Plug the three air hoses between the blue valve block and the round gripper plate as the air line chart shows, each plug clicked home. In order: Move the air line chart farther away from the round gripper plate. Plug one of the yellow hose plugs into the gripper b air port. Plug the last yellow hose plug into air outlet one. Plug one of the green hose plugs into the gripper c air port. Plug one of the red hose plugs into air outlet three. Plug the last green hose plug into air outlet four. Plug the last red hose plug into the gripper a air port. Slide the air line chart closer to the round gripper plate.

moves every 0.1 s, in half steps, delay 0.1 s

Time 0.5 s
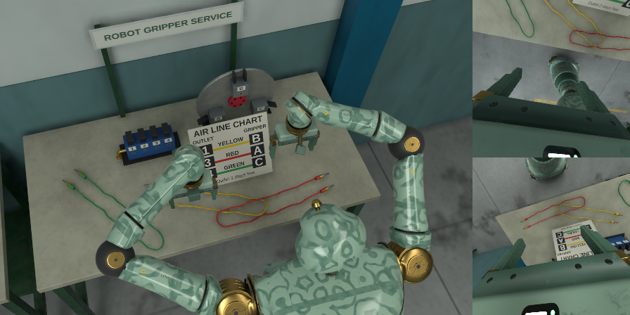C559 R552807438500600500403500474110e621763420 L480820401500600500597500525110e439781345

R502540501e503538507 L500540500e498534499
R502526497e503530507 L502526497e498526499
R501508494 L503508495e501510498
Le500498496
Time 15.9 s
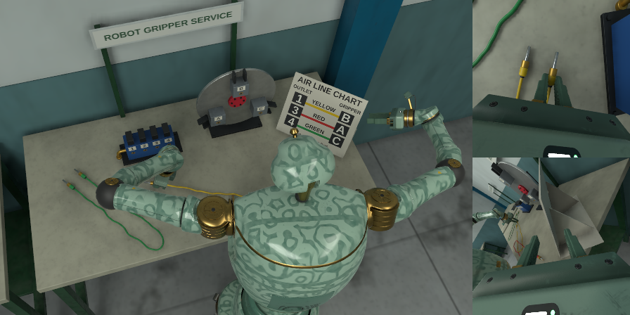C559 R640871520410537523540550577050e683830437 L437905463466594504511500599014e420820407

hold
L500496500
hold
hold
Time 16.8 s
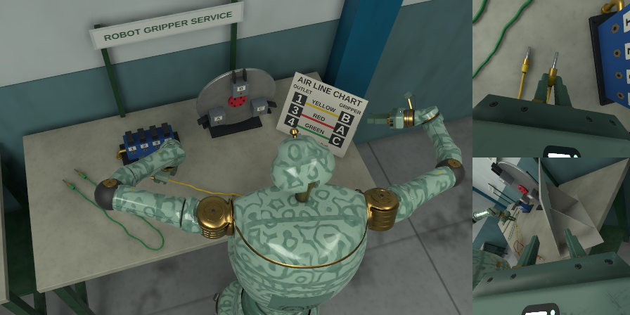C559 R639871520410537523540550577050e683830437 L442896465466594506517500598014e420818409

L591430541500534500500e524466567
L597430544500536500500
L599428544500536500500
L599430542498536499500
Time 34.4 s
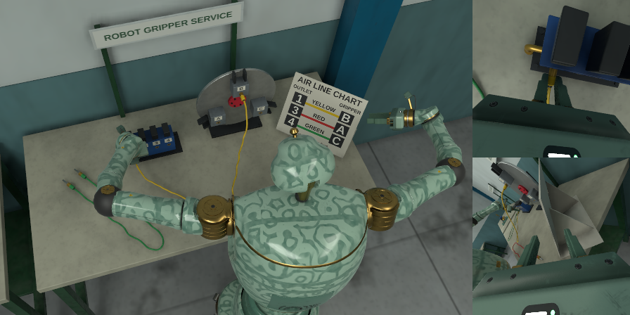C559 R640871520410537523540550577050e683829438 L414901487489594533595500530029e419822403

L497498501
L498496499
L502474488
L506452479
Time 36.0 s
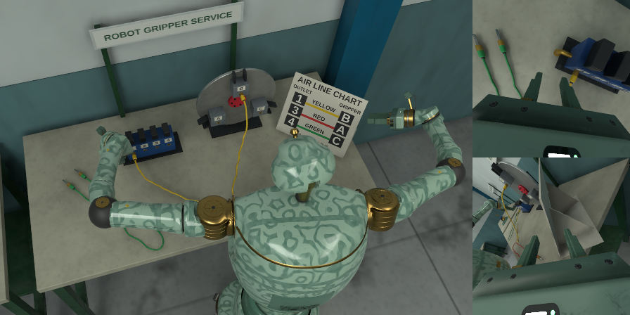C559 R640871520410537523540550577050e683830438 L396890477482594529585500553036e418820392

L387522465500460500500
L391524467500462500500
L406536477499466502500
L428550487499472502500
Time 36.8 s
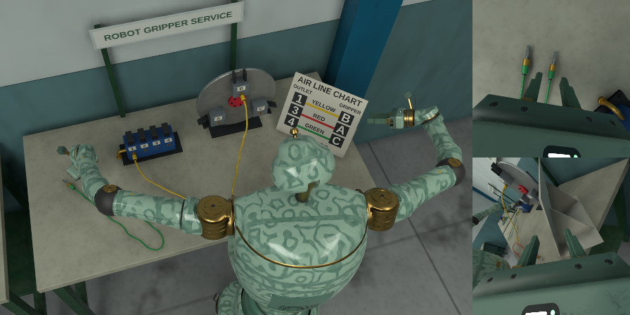C559 R640871520410537523540550577050e683830438 L366905470472594520560500580036e420824405

hold
hold
hold
L499514502
L497530503
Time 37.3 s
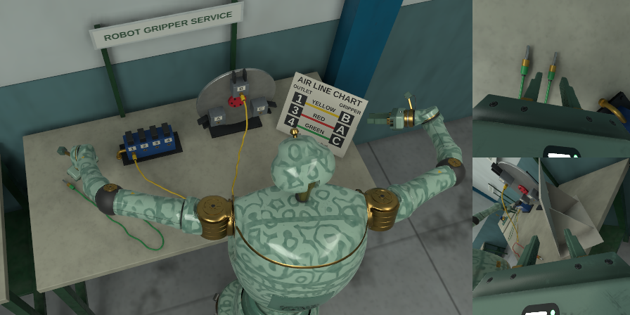C559 R640871520410537523540550577050e683830438 L366905470472594520559500581036e420825406

L496532505
L497524503
L497520503
L495518502
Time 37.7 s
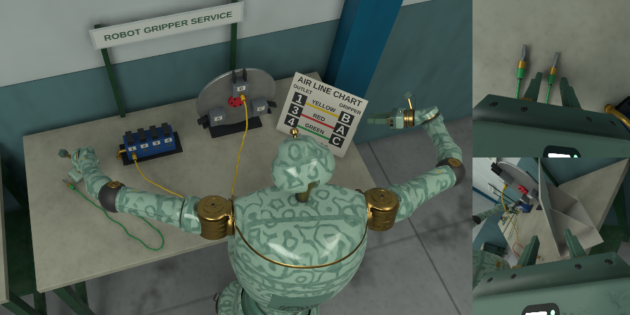C559 R640871520410537523540550577050e683830438 L365912471472594520559500580036e421828410

L497512503
hold
L497508501501500498464
hold
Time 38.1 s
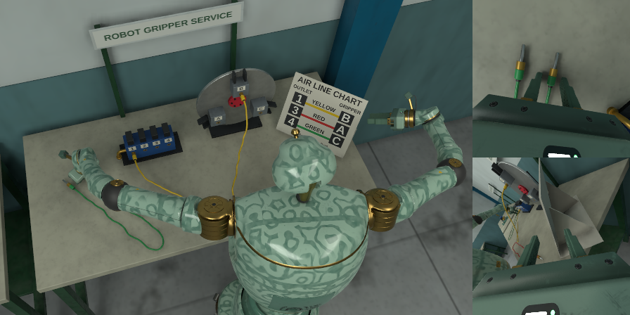C559 R640871519410537523540550577050e683830438 L365913471472594520559501581036e422829412

hold
hold
L504494506
L502470505
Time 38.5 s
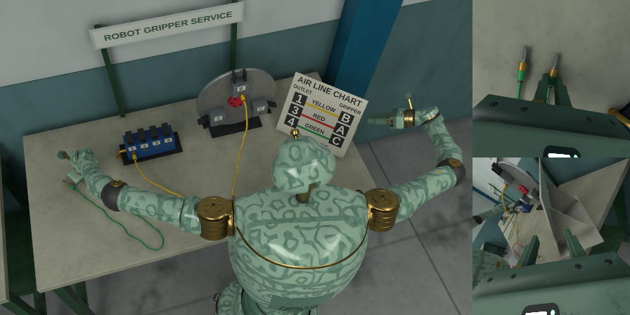C559 R640871519410537523540550577050e683830438 L364913471472594520559500581014e422829411

L498450499
L501446498
L501462498
L500484500
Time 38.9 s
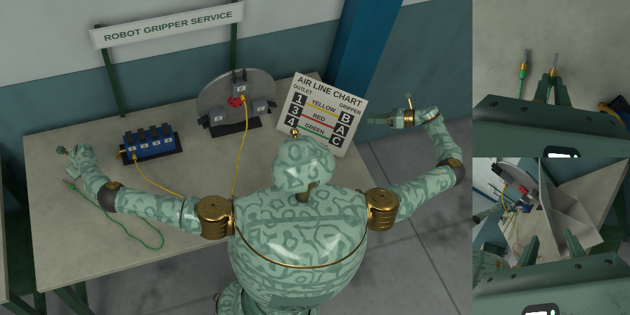C559 R640871519410537523540550577050e683830438 L365903472473594521559500581014e420825407

L498496499
hold
hold
L522482500499502502500
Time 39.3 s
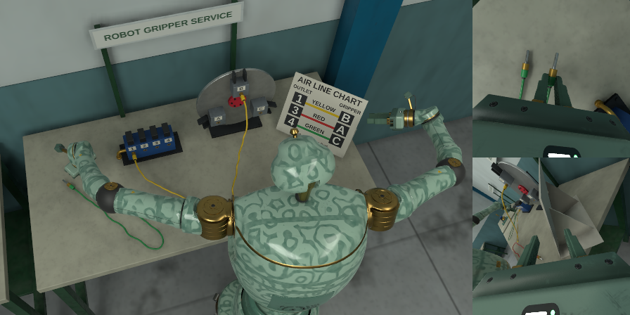C559 R640871520410537523540550577050e683830438 L365902472473594520559500581014e420825407

L548468499497502501500
R501498498 L579470496494502500500
L605480495490504498500
L622484495488504498500
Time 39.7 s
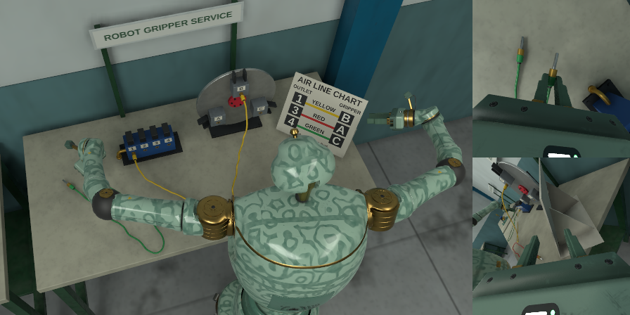C559 R640871520410537523540550577050e683829438 L380897471472594517561504579014e418821398

L628486496488504498500
L630486496487504499500
L629486494487504499500
L630486492488504498500
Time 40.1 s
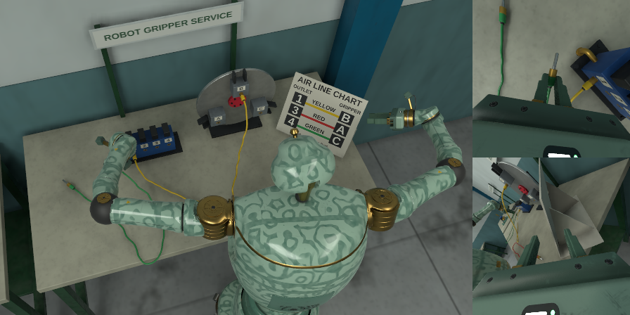C559 R640871520410537523540550577050e683829438 L408894471472595510563510577014e418820397

L628486489488504498500e502494533
L628484489487506499500
L629480487487506499500
L629482483489506500500
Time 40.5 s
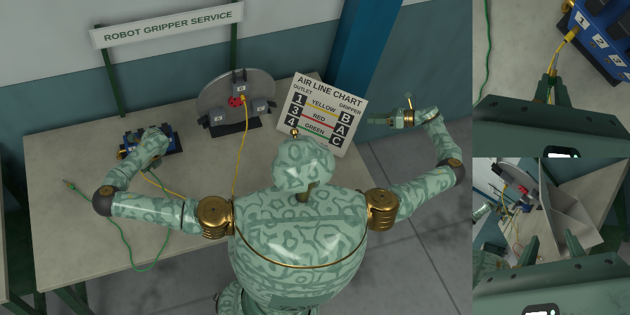C559 R640871520410537523540550577050e683830438 L435890469473596504566516573014e419819405

L627482482490506503500
L626480480492508505500
L626478480492508505500e535482593
L624478477492508503500e550468603
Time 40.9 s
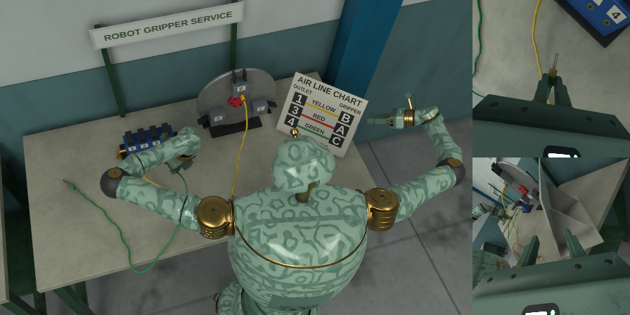C559 R640871520410537523540550577050e683829438 L462886465469595501569522569014e425817421

L624476477490508503500e564466608
L623472481490510505500
L625468488492510505500
L625464499497510503500
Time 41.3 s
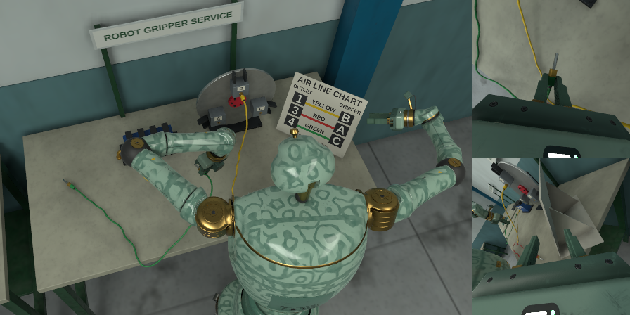C559 R639871520410537523540550577050e683830438 L489880462465594498573528562014e441809445

L622462511504512501500
L620458522511516498500e610446559
L617454534519518495500e607436539
L612450547524518494500e600438525
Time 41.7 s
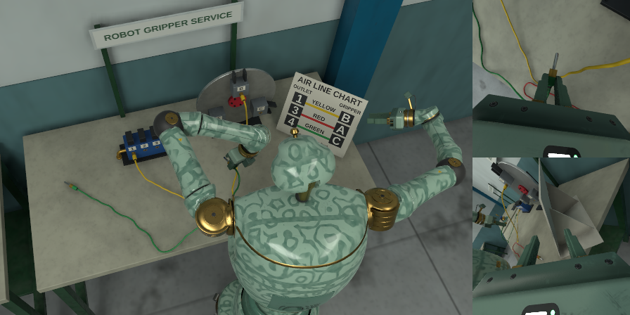C559 R640871520410537523540550577050e683829438 L515871467466593510580524556014e466796458

L609450561524520494500
L604456574526522493500
L595468588527524491500
Re502500501 L577492600515522489500e534548522
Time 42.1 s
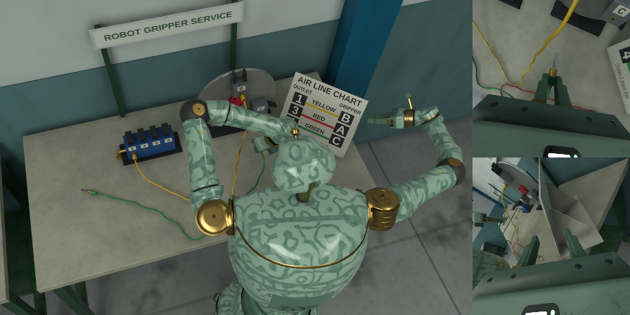C559 R640871520410537523540550577050e683829438 L537862483473591532588511546014e483791462

L557518608501520485500
L532542607496518483500
L513552599497516486500e491600514
L501554582497512490500
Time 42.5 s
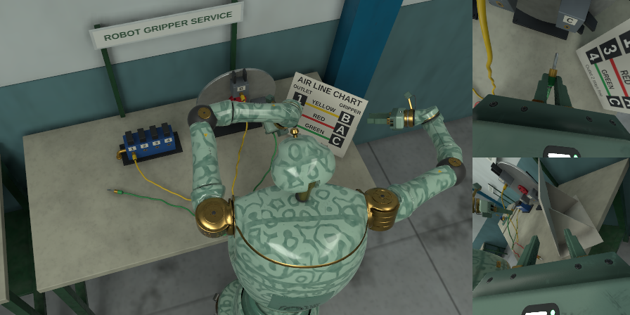C559 R640871520410537523540550577050e683829438 L544869506486594532594503534014e484810466

L495552564500508494500
L495544547501506496500
L495536535
L497522518
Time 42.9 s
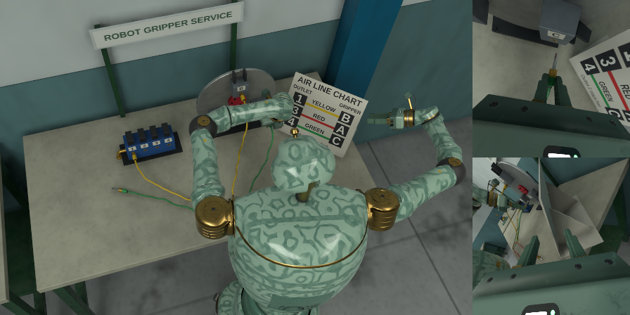C559 R640871520410537523540550577050e683829438 L543879517489594532595500530014e485820467

hold
hold
hold
hold
hold
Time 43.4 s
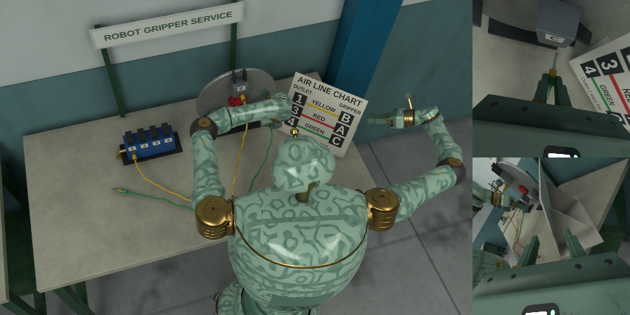C559 R640871520410537523540550577050e683829438 L543880518490594533595500530014e485821467

hold
hold
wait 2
L492508503
L484518509
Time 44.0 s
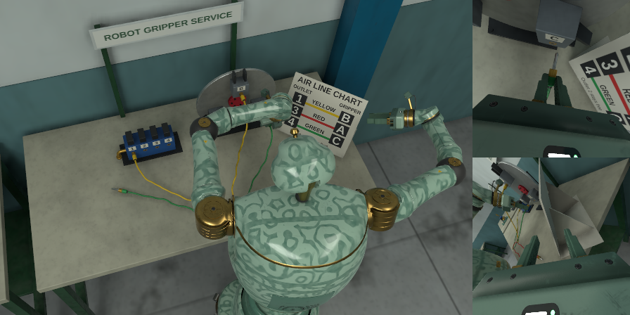C559 R640871520410537523540550577050e683829438 L543880518490594532595500530014e485822467

L483518511
L486512509
L491506512
L492502514
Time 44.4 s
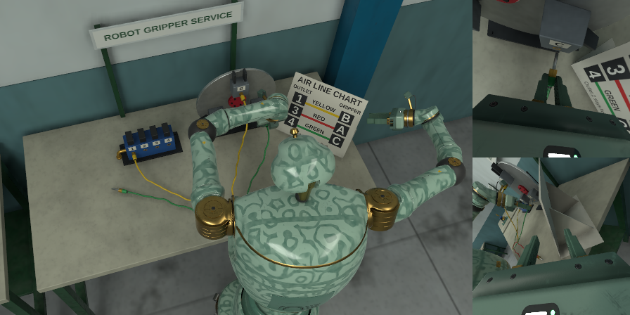C559 R640871520410537523540550577050e683829438 L540884520490594532595500530014e484824466

L494498515
L494498515
hold
hold
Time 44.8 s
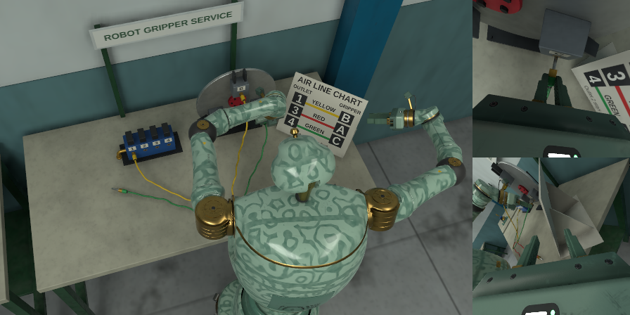C559 R640871520410537523540550577050e683829438 L538884523490594532595500530014e485824466

L500496500
hold
L499496502
L498498510
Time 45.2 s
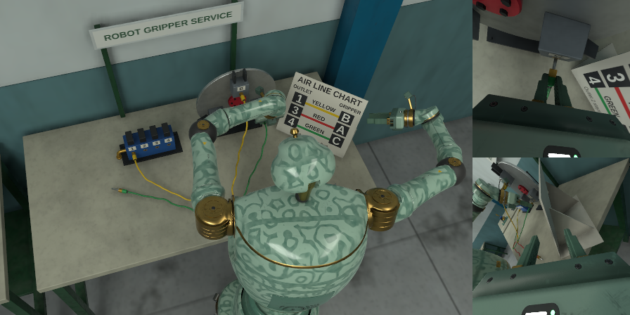C559 R640871520410537523540550577050e683829438 L538884523490594532595500530014e485824466

L495498518
L493496523
L493498525
L492498527
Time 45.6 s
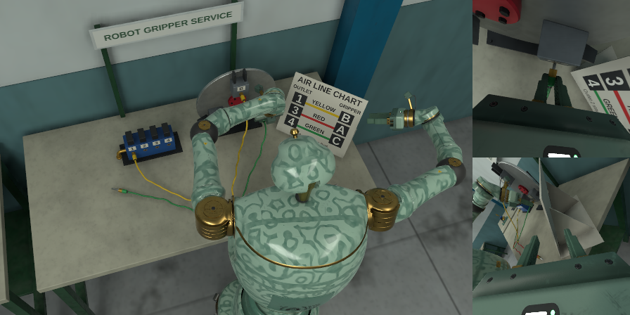C559 R640871519410537523540550577050e683829438 L538884526490595531595501530014e486825466

L490498531
L493498525
hold
hold
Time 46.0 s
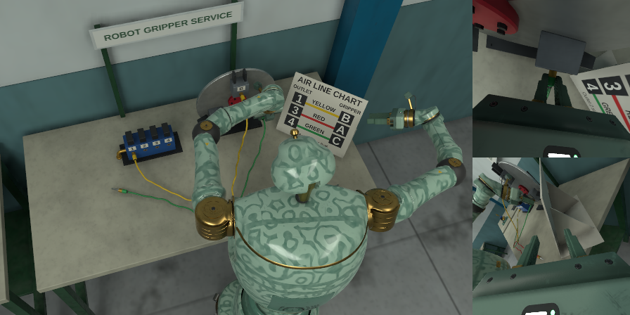C559 R640871519410537523540550577050e683829438 L537884528490595530595501530014e487825466

hold
L495498518
L494498521
hold
hold
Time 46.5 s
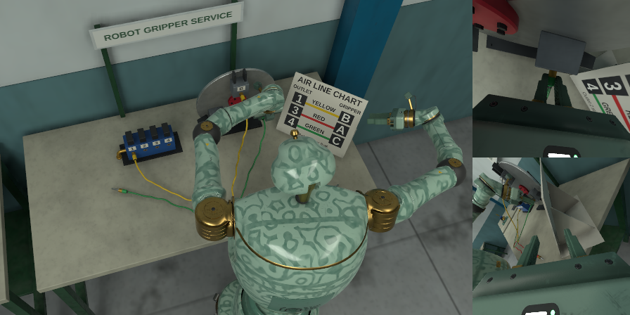C559 R640870519410537523540550577050e683829438 L537884528490595530595501530014e488825467

hold
L497498507
L499498497
L501498496
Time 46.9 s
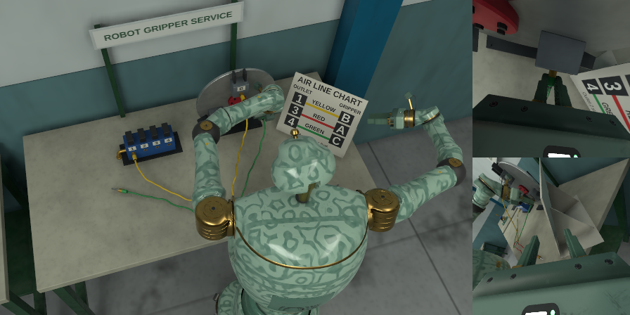C559 R640871520410537523540550577050e683829438 L537884528489594532595501530014e486825467

L501496496
L501496496
hold
L501496496500500500514
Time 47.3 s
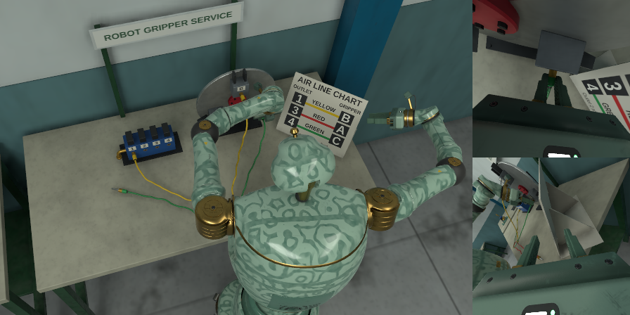C559 R640871520410537523540550577050e683829438 L537884528490594532595500530014e486825466

L501496498
L500498500
hold
L499496497
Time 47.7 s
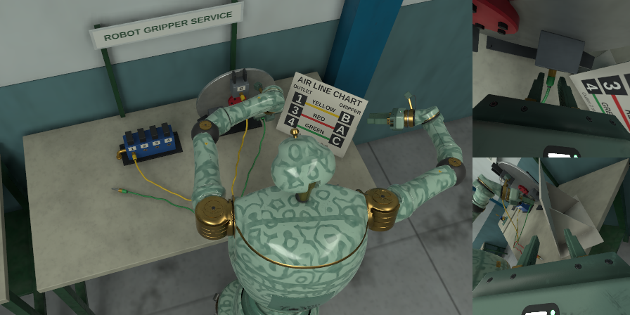C559 R640871520410537523540550577050e683829438 L537884528490594532595500530028e487825466

L502474488
L506454479
L506448474
L504454478
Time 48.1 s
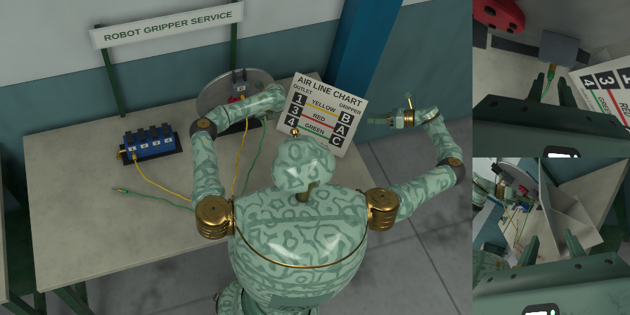C559 R640871520410537523540550577050e683829438 L538876525490594532595500530028e484820466

L502472488
L501492496500500500500
L501498498
hold
L501498496500502500508
